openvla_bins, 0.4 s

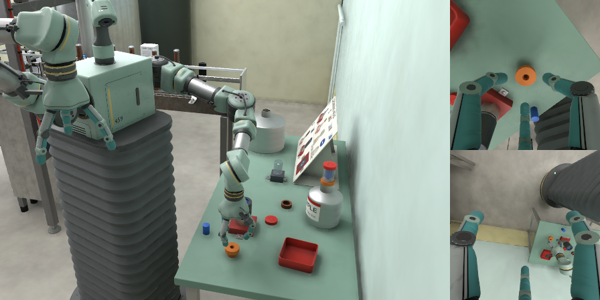R -330 -15 885, -1 89 46, 54 -38 75, 142, tips 0 -82 147, 71 41 147, -71 41 147. L 25 273 1300, -2 89 46, -54 38 -75, 67, tips 0 42 147, 36 -21 146, -36 -21 146. Base. Camera 1680, 1 -89 -46

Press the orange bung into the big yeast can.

128 128 128 128 128 128 255 128 128 128 128 128 128 128 128 128 128 133 131 128 128 128 122 128 128 128 128 128 128 128 128 128 128 128 128
